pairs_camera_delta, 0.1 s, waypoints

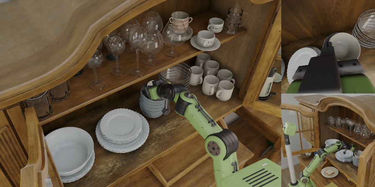R 38 -20 1243, -44 -7 89, 85 -34 40, 4. Camera 1032, 1 -72 -69

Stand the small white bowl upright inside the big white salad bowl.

position x=+10 y=-13 z=-29 rotation rx=+2.8 ry=-0.7 rz=+1.4 grip=-4
